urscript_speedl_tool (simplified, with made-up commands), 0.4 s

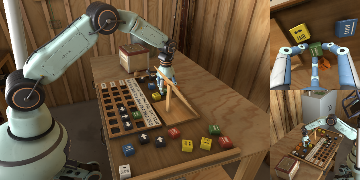R 140 545 860, 0 100 0, 46 0 89, 43, tips 0 -30 146, 26 15 146, -25 14 147. Base. Camera 586, -2 53 85, 100 4 0

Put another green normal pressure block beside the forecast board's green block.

speedl(in_tool([0.000, 0.000, -0.014, 0.00, 0.00, 0.00]), a=5)
rq_move(211)
set_thumb([0.000, 0.006, 0.000])
set_index([-0.007, -0.005, -0.003])
set_middle([0.009, -0.005, -0.005])
set_base([0.000, 0.000, 0.000])
